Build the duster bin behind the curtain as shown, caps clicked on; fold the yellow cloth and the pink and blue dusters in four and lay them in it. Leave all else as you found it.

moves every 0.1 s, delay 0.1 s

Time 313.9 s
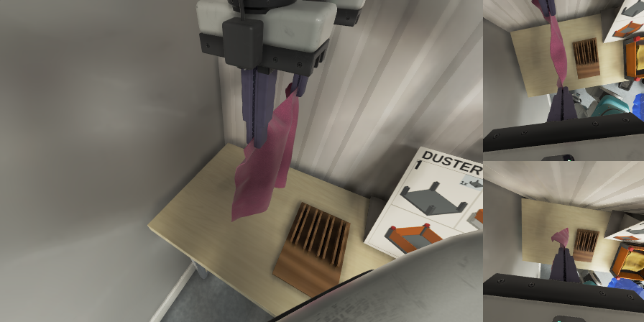C546 R528551350496600494586500449002e589497309 L504551312502600504585500447002e439500272 E478546

R500501500
hold
hold
hold
hold
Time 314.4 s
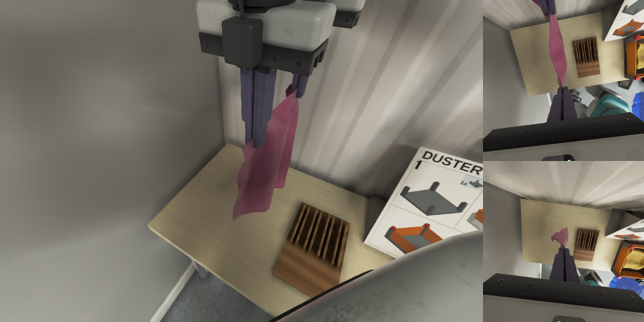C546 R528551350495600493585500447002e589498309 L504551312502600503585500447002e440500272 E478546

hold
hold
hold
hold
hold
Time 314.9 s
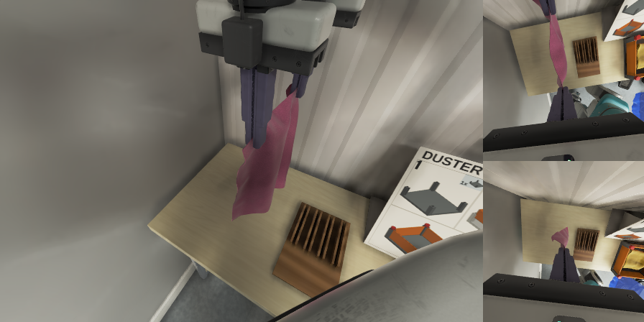C546 R528551350495600493585500448002e589498309 L504551312502600503585500447002e440500272 E478546

hold
hold
hold
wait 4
R502503499 L502503499
R504507497 L505507497
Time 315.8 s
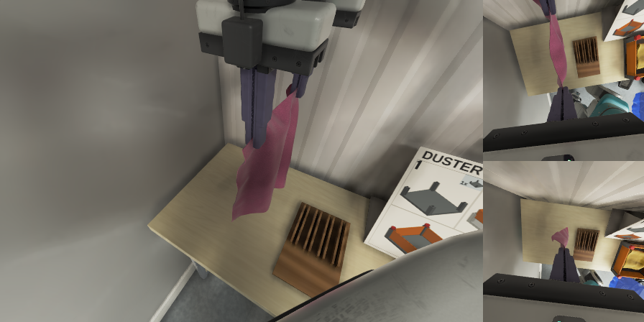C546 R528551350495600493585500448002e589498309 L504551312502600503585500447002e440500272 E478546

R508511496 L507511495
R510514495 L509514494
R512518493501500499500 L512519492
R513522492 L513522491499499500500
R510524494 L510524493
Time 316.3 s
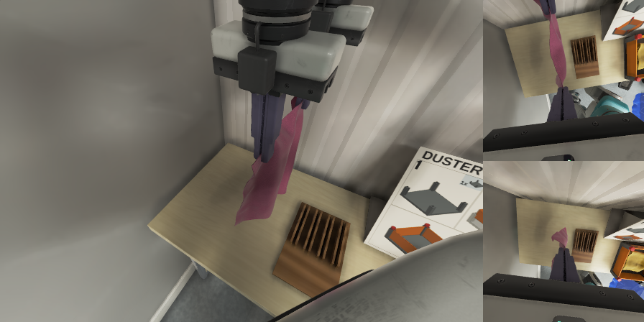C546 R532558348496600494585500448002e595501307 L508558309502600503585500447002e441502273 E478546

R506526497500500499500 L505526497
R498527501 L497526501
R491525506 L490525505
R485523509 L486523509
R483521510501501501500e486500509 L484521510501500500500
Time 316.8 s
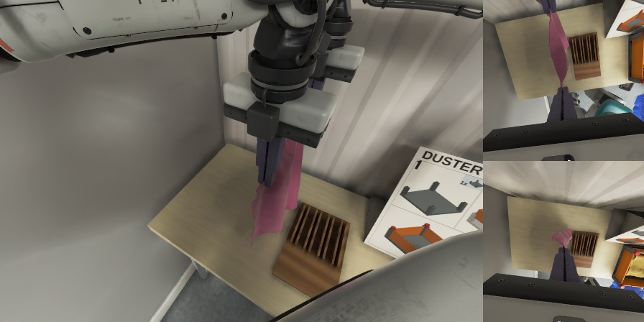C546 R534572347498600494585499448002e597506309 L509572308502600503585500448002e439508276 E478546

R481517512 L481518512501500501500
R479514513501500501500 L479515513
R478514514501500501500 L479513514501499501500
R478514513501500502500 L478513514
R479513513 L478514513501500501500
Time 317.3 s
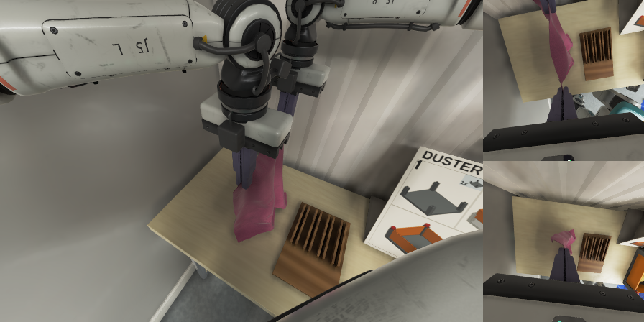C546 R523582354497600495585500447002e587507315 L499581314501600504585501448002e432513276 E478546

R479514513502500502500 L478514513501500502500
R479515513 L479514513
R479515513501501502500 L480516513501500502500
R479516513501501502500 L480517513501500502500
R480517513502500502500 L480517513502500502500
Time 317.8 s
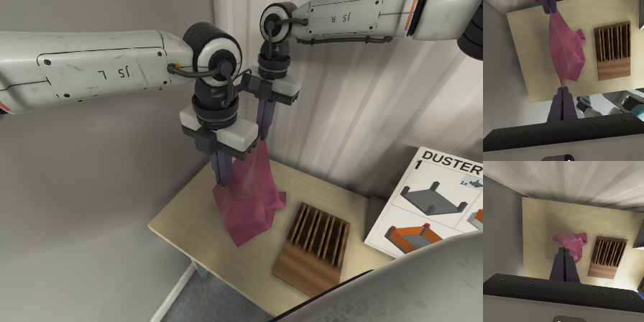C546 R511589361494600497585504447002e576510320 L487590321498600505585504448002e426517276 E478546

R481518512502500502500 L480517512502500502500
R481518512502500502500 L480517512
R480518513502501502500 L481518512501499502500
R480518512501501502500 L481518512502499502500
R481518511501500503500 L481518511502500502500
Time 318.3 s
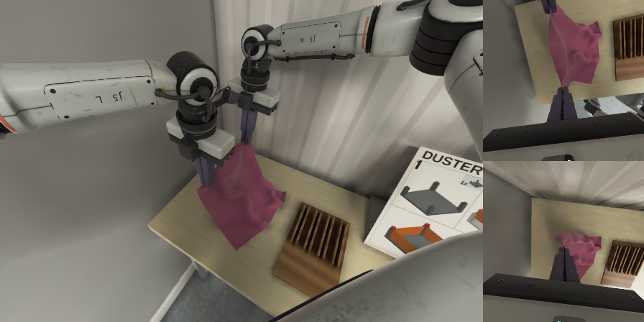C546 R500599368490600499585508447002e566516324 L476599328495600507585508448002e422522276 E478546

R482519511502500503500 L482520511501500502500
R484521511502500502500 L484521511501500503500
R485523510502501502500 L485522510502500503500
R484523510502501503500 L485523509502500502500
R485522509502500503500 L485522509502499502500
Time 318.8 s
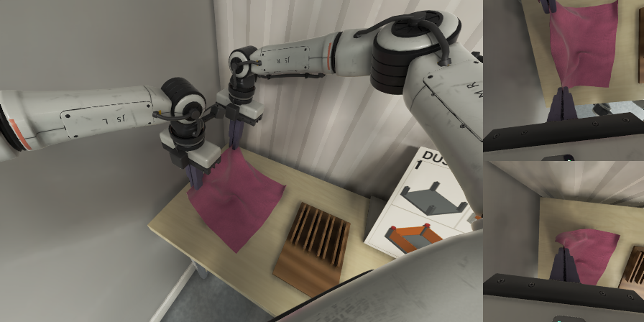C546 R491611373487599501584512447002e556525326 L467610334490599509585513448002e420528277 E478546

R487519508502500502500 L486519508502499502500
R489515507 L489516507501500502500
R492511505501500501500 L492512505
R494508503501500502500 L495508504501500501500
R497505502 L498504502
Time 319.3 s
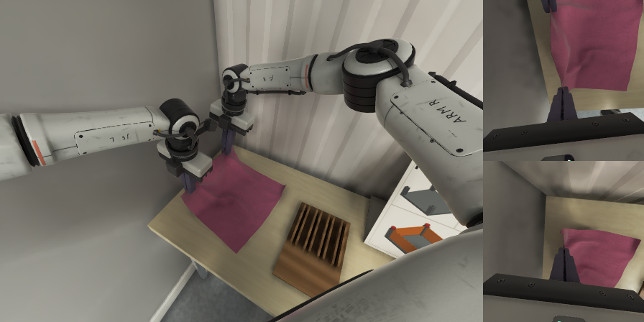C546 R484620377483599504584516447002e549532327 L460620338487599511584517449002e420533277 E478546

hold
hold
hold
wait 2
R503499498 L502499498
R506497496 L504498496500501500500
